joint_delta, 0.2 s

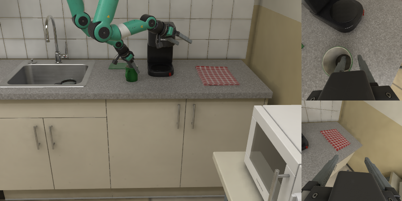R joints 20 -30 132 0 -42 -20, 304 -311 1242, 81 -30 -50, -16 -94 29, 80. L joints -28 5 58 -16 -33 28, 354 57 985, 52 -10 -85, -19 -98 0, 36. Torso joints 631. Base. Camera -990 -1122 1644, 71 56 -44, 62 -78 1

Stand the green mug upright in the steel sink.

L502501501507496493464 B500500500
